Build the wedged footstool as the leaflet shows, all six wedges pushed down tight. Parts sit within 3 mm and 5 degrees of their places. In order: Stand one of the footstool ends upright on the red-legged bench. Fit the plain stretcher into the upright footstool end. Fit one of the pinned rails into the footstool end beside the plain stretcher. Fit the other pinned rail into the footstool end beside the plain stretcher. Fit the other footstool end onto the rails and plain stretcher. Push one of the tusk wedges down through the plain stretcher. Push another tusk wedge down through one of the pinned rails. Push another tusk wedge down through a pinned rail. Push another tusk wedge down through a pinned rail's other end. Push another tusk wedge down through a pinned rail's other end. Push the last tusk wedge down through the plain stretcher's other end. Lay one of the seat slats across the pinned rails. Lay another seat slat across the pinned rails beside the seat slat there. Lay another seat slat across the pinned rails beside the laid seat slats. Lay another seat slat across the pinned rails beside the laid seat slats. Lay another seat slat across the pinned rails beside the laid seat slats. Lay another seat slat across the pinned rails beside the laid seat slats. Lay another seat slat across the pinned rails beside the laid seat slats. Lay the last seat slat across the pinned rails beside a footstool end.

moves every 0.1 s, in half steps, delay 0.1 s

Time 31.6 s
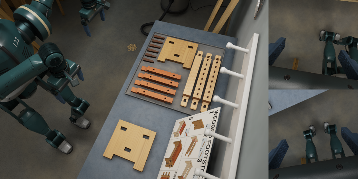C559 R423683358500600500449500414110e359641320 L438689452501600501449501414110e400644516

hold
R500494500 L500494500
R500482500e500482500 L500482500e500482500
R500472500e500470500 L500472500e500470500
R500472500e500470497 L500474500e501470501
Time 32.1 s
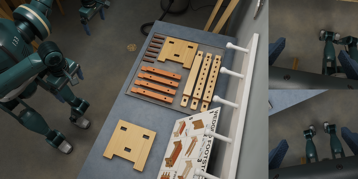C559 R423680359500600500449500414110e359639321 L438686452501600501449501414110e400642516

Re501486499 L500488500
hold
L500500500
hold
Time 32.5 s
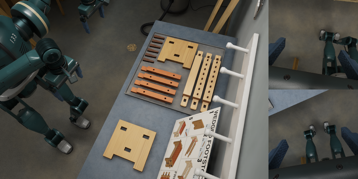C559 R423678358500600500449500414110e359636320 L438684452501600501449501414110e400638516

hold
hold
B501502498
B502505495
B504510491
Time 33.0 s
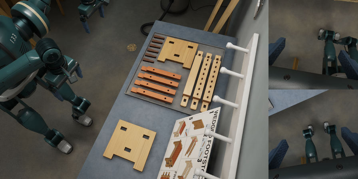C559 R423678358500600500448500414110e359636321 L438684452501600501449501414110e401638517

B506514487
B507518482
B509521479
B510525476
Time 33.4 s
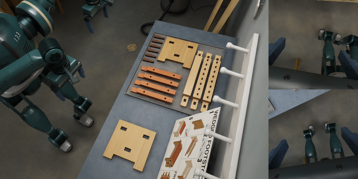C559 R426678358500600500445500417110e361636324 L445684451501600501445501416110e412638517

B512528473
B513531469
B515533467
B516536465
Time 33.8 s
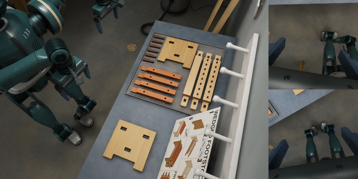C559 R431678358500600500438500421110e364636329 L458684448501600501439501421110e432638517

B516537464
B516538462
B517538462
B517539462
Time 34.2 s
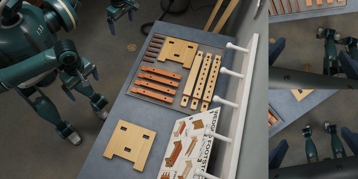C559 R438678356500600500430500429110e369636334 L475684443501600500431501428110e457638514

B517539462
B517538462
B516537463
B515536465
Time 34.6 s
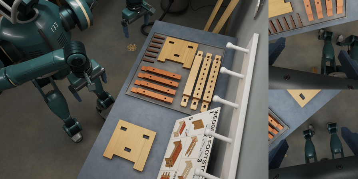C559 R446678354500600500422500437110e374636340 L492684436501600500423501436110e481638509

B514533467
B514531469
B512528472
B510525476
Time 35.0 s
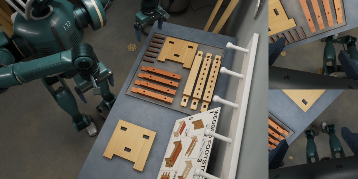C559 R452678351500600500417500444110e379636344 L506684429501600500417501444110e501638502

B509522479
B508518482
B506514486
B504510490
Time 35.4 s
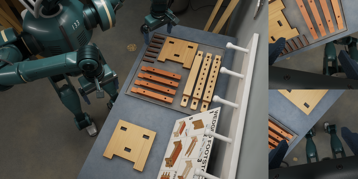C559 R455678349500600500414500449110e381636346 L513684424501600500414501448110e510638499

B502506494
hold
hold
hold
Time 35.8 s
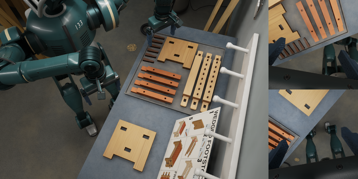C559 R456678348500600500413500451110e382636346 L516684422501600500413501450110e514638497

hold
hold
hold
L501502501499504501500
L504504501497508503500e497502506
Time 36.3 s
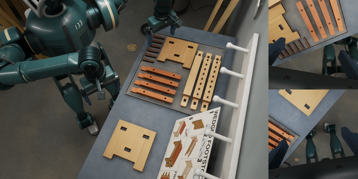C559 R456678348500600500413500451110e382636346 L515684422501600500413501450110e514638497

L509508503496514504500e492496511
L511512503493522504500e492500517
L516516504489530506500e492506523
L518520507486534506500e488508527
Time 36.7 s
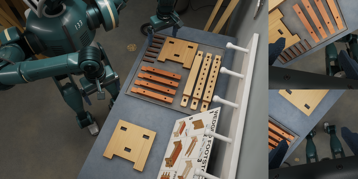C559 R456678348500600500413500451110e382635346 L518686423497600495407495465110e513639500

L520522505483538506500e488510530
L521522507479540504500e486514531
L521524507477542503500e486516531
L523528508477542500500e486518531
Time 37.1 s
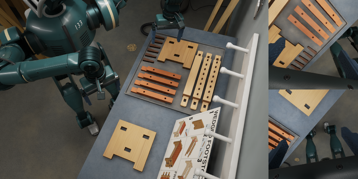C559 R456678348500600500413500451110e382636346 L523691425490598482401489494110e510642507

L523528505476542499500e488518530
L520526505475538497500e489520528
L518526504476534496500e490522527
L516524504479530493500e490518521
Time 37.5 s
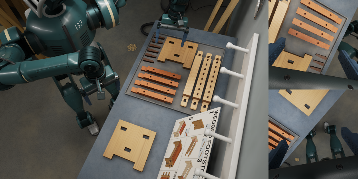C559 R456678348500600500413500451110e382635346 L527697426485594469403492523110e508647513

L514520503482526493500
L510514501486518494500
L506510503491512494500
hold
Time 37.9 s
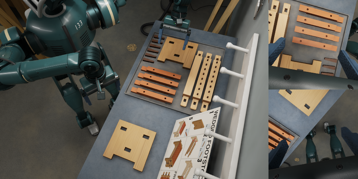C559 R456678348500600500413500451110e382636346 L530700427484591461407500537110e507649515

L500502500
hold
hold
L500500500499500501500
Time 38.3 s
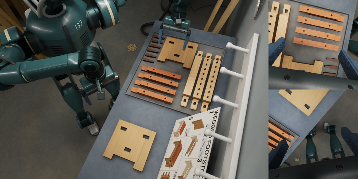C559 R456678348500600500413500451110e382636346 L530701427485591461407500538110e506649516

hold
R501502504504500499500
R507504513508502497500
R513508521514504494500
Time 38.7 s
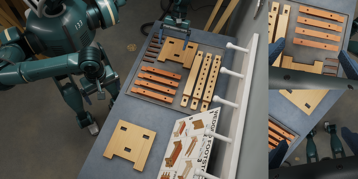C559 R456678349501600503413502451110e382636346 L530701427484590461407500538110e506649516

R517508531521506490500e497510492
R520508542528508486500e490514487
R525506552535510484500e493518487
R530502561544512484500e496526484 L500500500
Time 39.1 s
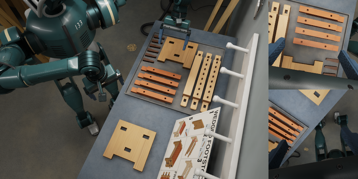C559 R461680358511597521411519458110e381639344 L530701427484590461407500538110e506649516

R535492565549516484500e494530483
R536480569556518482500e491534480
R536468572563522484500e489538480
R537454565571528485500e487540479
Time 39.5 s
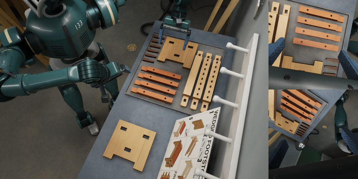C559 R468676372527579555411542483110e380646340 L530701427484590461407500538110e506649516

R537438556576530488500e484542479
R537426548575528489500e487540482
R534422542568522488500e489524489
R531426539556518485500e490504496
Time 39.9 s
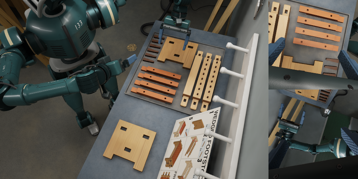C559 R476662383545540580415547524110e377653337 L530700427484590461407500538110e506649516

R531430534545518483500e492492500
R534436525541522484500e493486501
R538446512539526488500e493480504
R541458498537530494500e493482504
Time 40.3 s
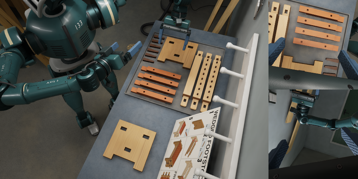C559 R483649388560509579426544551110e376650337 L530700427484590461407500538110e506649516

R544472484535536501500e493484504
R542488471534540508500e492484503
R539510463530542515500e490482504
R536530457526544522500e490482504
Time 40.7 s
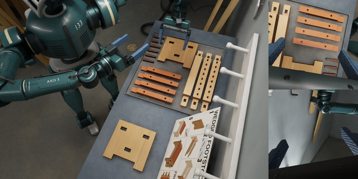C559 R491645384577496563440528575110e375647338 L530700427484590461407500538110e506649516

R531552452523546531500e492482506
R522574446517546539500e494480506
R515596442513546547500e500482506
R505612438508546552500
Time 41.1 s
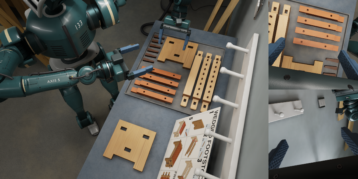C559 R497660372594513531469502595110e373643339 L530700427484590461407500538110e506649516

R494628438505544561500e511486511
R484626434505542564500e519484513
R473620437503540562500e523486514
R461610442502536561500e524496510
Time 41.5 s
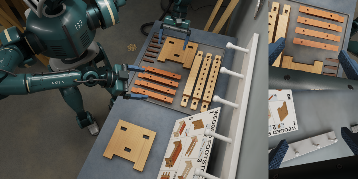C559 R494687358585553504501491600110e376641341 L530700427484590461407500538110e506649516

R450600454503532559500
R443588467506528559500
R436576479506524557500
R433564491508518552500
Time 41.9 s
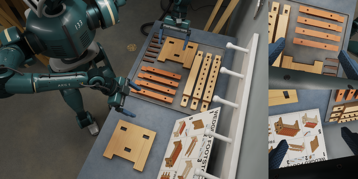C559 R484704351559580492522493597110e380641342 L530701427484590461407500538110e506649516

R433552496508514549500e520498511
R438542503509512545500e521496513
R442530508507510541500e518498510
R446524512509508537500e516500507
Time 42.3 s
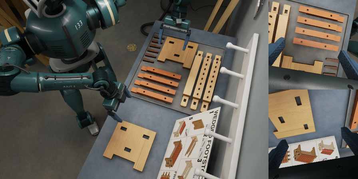C559 R471714351527596493534497594110e384641344 L530701427484590461407500538110e506649516

R452516512509504531500
R461510512506502525500
R470508510504502521500
R479504507504502516500
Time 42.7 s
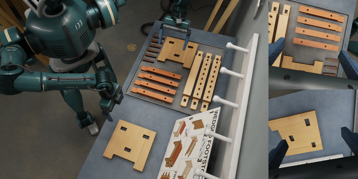C559 R461718354505600498538500593110e387641346 L530700427484590461407500538110e506649516

R484502504504502510500
hold
hold
hold
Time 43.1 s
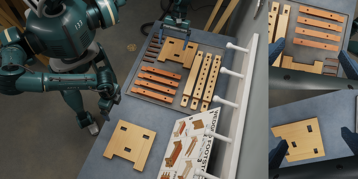C559 R459718354500600500538500592110e387642345 L530701427484590461407500538110e506649516

R504516499500500500460e510502504 L518524496500500500460
R508532497500500500460 L535548490500500500460
R514544494500500500460 L551568485500500500460
R517550494500500500460 L555574484500500500460
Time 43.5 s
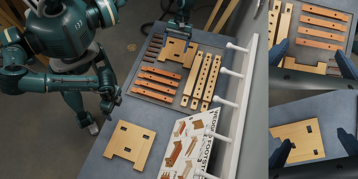C559 R460723353500600500539500592086e390644346 L536709426484591461407500538086e511653513

R517554494500500500460 L558576484500500500460
R518556493500500500462e528534503 L559578485500498500468
R518558493 L559578485
R518556493 L555578487
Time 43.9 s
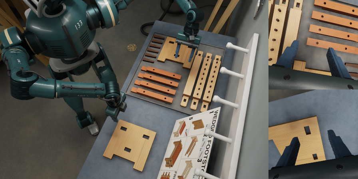C559 R464735352500600500539500592050e395652346 L549725423484591461407500538050e518663506

R515554493 L554580488500500500500
R514550494 L554578488
R513542496e521528507 L548570491
R510534496 L538556495499498499500
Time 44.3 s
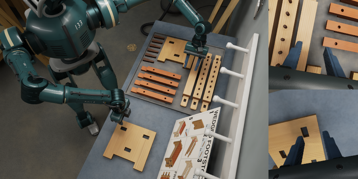C559 R467746351500600500538500592039e399660346 L560741421483591461408499538045e523676498

R506518497 L521532498
hold
R500500500 L500500500
hold
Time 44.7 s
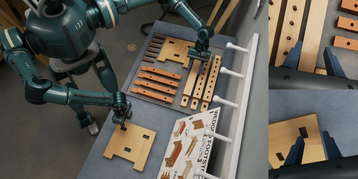C559 R468748350500600500538500592039e400661347 L562745421484590460407500537045e524679497

R500504500
R500524500499500501500e503526497
R501546499e506544497
R501550499
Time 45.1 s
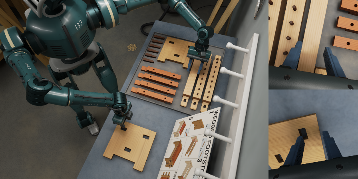C559 R468753350499600500538501592039e401666347 L562745421484590460407500537045e524679497

R501540499
R500534500
R500532500
R500520500
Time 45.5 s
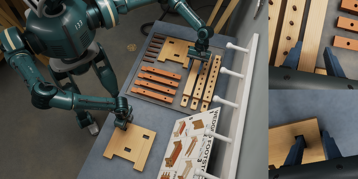C559 R468761350499600500538501592039e402672347 L562745421484590460407500537045e524678497

hold
hold
R500498500500500500461
hold
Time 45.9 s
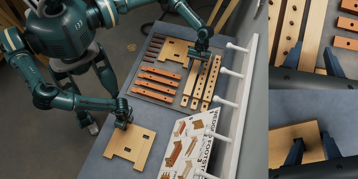C559 R468762350499600500538501592034e402673347 L562745421484590460407500537045e524678497

hold
hold
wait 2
R511476503513506493500
R524452507527514487500
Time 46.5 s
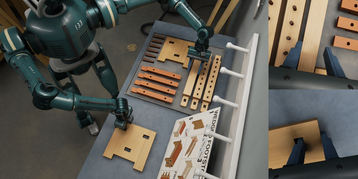C559 R468761350499600500539500592031e401673346 L562745421484590460407500537045e524679497

R530440504531518483500e472494480
R528440503528518483500e474492483
R525440500528518483500e470498482
R524442496527518481500e466502481 L500500500
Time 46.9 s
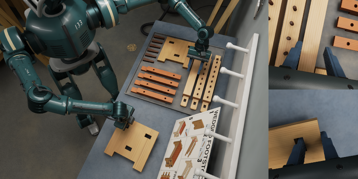C559 R474750351512597523548474584031e396673342 L562746421484590460407500537045e524679497

R520444491525520480500e469502480
R517448491525518480500e464504479
R513450490524518479500e459508479
R510448487525518477500e453508479
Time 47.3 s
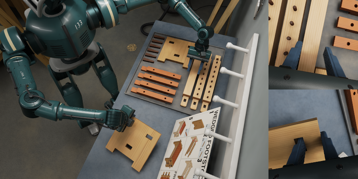C559 R478739350530587539553451569031e388675338 L562746421484590460407500537045e524679497

R506452486524520476500
R503456483524518476500
R498458484521518476500e448534482
R496460482521518476500e440542486
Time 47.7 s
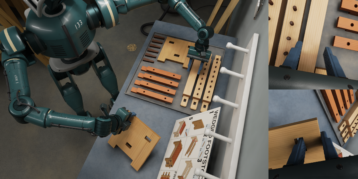C559 R479729347549572549551430550031e378680334 L562745421484590460407500537045e524678497

R491462483521518473500
R489464483521518473500e441550495
R484468485520518472500e439556499
R481470485520520472500e438564506
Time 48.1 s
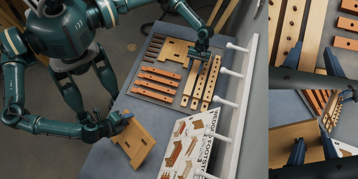C559 R477722344568552552542415531031e365690333 L562745420484590460407500537045e524679497

R477474486518520470500e438564512
R474478489518518470500e441570520
R470480490517518469500e447578529
R469484492515518470500e449586540
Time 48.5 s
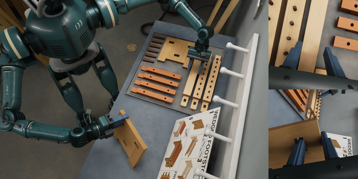C559 R473717341582532548527405516031e356701335 L562745420484590460407500537045e524678497

R467488493514518469500e455588551
R467494496512518467500e462586558
R473504499508514474500e475570554
R483510500507508484500e488550541
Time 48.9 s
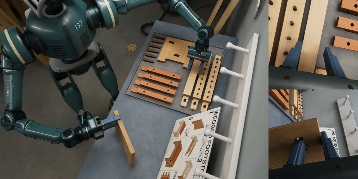C559 R465715340593505537504400502031e344722348 L562745420484590460407500537045e524679497

R493508501503502491500
hold
hold
hold
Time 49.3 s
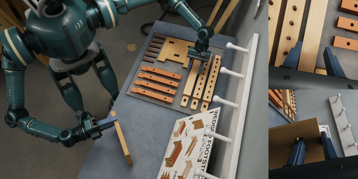C559 R464716340594500534500400500031e344725350 L562745421484590460407500537045e524679497

R500502500
R500502500500500500510e504506507
R500502500500500500508e504508507
hold
R500498500
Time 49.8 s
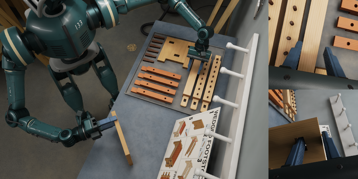C559 R464717340594500534500400500039e344726351 L562745421484590460407500537045e524679497

R496498499
R479498493e487504507
R463498486499500504500e476502507
R470494482493500521500e474472480
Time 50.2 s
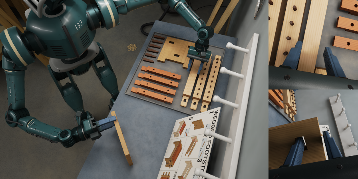C559 R461716339594500535500400500039e342727352 L562745421484590460407500537045e524679497

R486490480486498537500e481436451
R498484482483498543500
R503484483483500545500
R504486484483500548500
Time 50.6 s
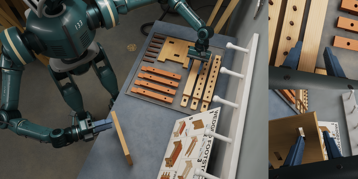C559 R458714335591523534521403508039e340716344 L562745421484590460407500537045e524679497

R506486486483500548500
R508486486483500548500
R510486487483500548500
R510486487482500547500
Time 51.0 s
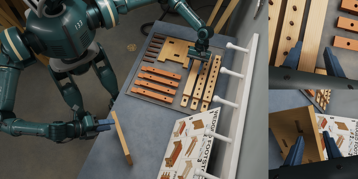C559 R460711332575560528556420521039e350696334 L562745421484590460407500537045e524679497

R510486487482500547500e571424482
R510484487482500547500e575422489
R510484487483500543500
R507490493490500527500
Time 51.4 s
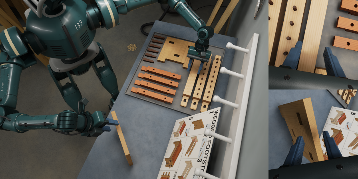C559 R462708329551584519579446529039e365681331 L562745421484590460407500537045e524679497

hold
hold
hold
L500502494
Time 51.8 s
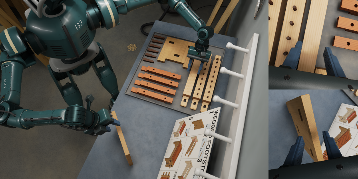C559 R462707328544589516583454530039e367679332 L562745420484590460407500537045e524679497

L500504489
L500502489
hold
L500500500
